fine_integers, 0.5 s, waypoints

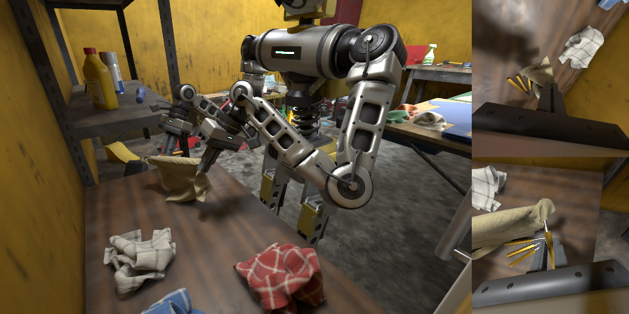R 438 -189 936, 47 15 -87, 36 -93 4, 13. L 402 41 981, 50 -19 -85, 86 16 48, 3. Base. Camera 590 516 1269, -46 -76 -46, -85 52 -2
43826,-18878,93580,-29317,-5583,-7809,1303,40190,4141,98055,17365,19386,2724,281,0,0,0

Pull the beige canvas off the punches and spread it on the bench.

43818,-18904,93612,-29335,-5553,-7810,0,39606,5349,98258,17361,19393,2725,58,5,5,3
